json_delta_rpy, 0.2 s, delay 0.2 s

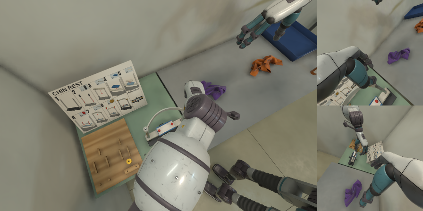R 514 -309 435, 0 0 -100, 59 81 0, 119, tips 21 -14 152, 30 130 154, 6 130 155. L 581 -10 271, 6 -6 -100, -69 72 -9, 34, tips 27 -34 152, 34 -88 155, 9 -89 155. Base. Camera 501 276 837, 28 -29 -91, -75 -66 -2

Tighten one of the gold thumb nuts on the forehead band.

{"left": {"position": {"x": -2.4, "y": 9.3, "z": 1.0}, "grip": 0.38, "thumb": {"thumb_x": -3.1, "thumb_y": 0.8, "thumb_z": 0.0}}, "base": {"forward": 0.1, "left": 0.2, "turn_left": 0.1}}
